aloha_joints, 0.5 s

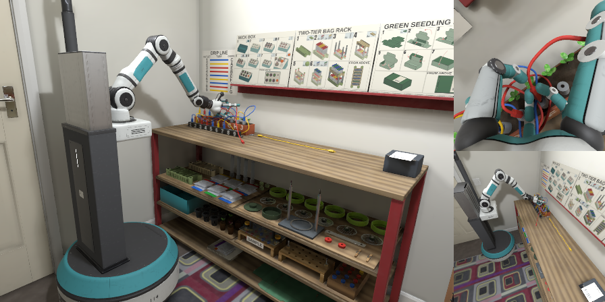R joints -3 37 105 -150 36 -25, 814 -22 912, 91 -25 -33, -34 -3 -94, 22, tips 0 -18 133, 113 -37 129, 11 15 133, -11 15 133, -111 -37 131. Torso joints 563. Base. Camera -622 -1312 1173, 71 65 -27, 68 -74 2
[-0.055, 0.641, 1.837, -2.618, 0.628, -0.441, 0.14, 0.000, -0.018, 0.133, 0.113, -0.037, 0.129, 0.011, 0.015, 0.133, -0.011, 0.015, 0.133, -0.111, -0.037, 0.131, 0.563, 0.000, 0.000, 0.000]

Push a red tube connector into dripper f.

[-0.055, 0.653, 1.836, -2.626, 0.637, -0.433, 0.12, 0.000, -0.018, 0.133, 0.113, -0.037, 0.129, -0.010, 0.013, 0.121, 0.010, 0.014, 0.122, -0.116, -0.037, 0.126, 0.563, 0.000, 0.000, 0.000]
